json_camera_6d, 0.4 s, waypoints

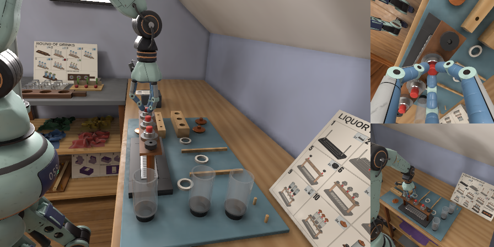R -127 -55 737, -7 91 41, 97 -3 23, 13, tips 0 -14 146, 13 7 146, -13 7 146. Base. Camera 449, 7 -91 -41
{"arm": {"position": [-0.127, -0.055, 0.737], "rotation": [-0.225, -0.412, 0.883, 0.972, -0.033, 0.232], "gripper": 0.013, "thumb": [0.000, -0.014, 0.146], "index": [0.013, 0.007, 0.146], "middle": [-0.013, 0.007, 0.146]}, "base": [0.000, 0.000, 0.000]}

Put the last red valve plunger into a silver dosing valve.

{"arm": {"position": [-0.117, -0.075, 0.727], "rotation": [-0.200, -0.412, 0.889, 0.977, -0.022, 0.210], "gripper": 0.050, "thumb": [0.000, -0.036, 0.146], "index": [0.031, 0.018, 0.146], "middle": [-0.031, 0.018, 0.146]}, "base": [0.000, 0.000, 0.000]}
